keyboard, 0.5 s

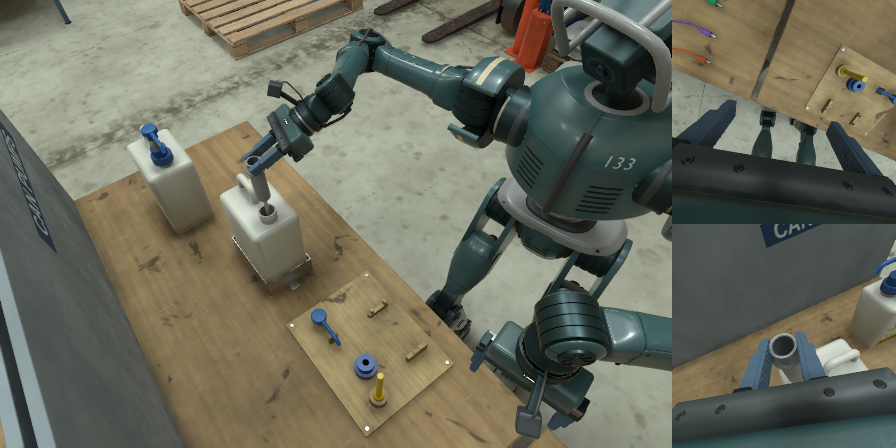R -193 590 626, -80 51 -32, -36 2 93, 29. L 222 639 193, 0 100 0, -74 0 67, 110. Base. Camera 1718, -4 78 62, 100 5 0

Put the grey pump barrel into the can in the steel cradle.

R> d2 f89 x29
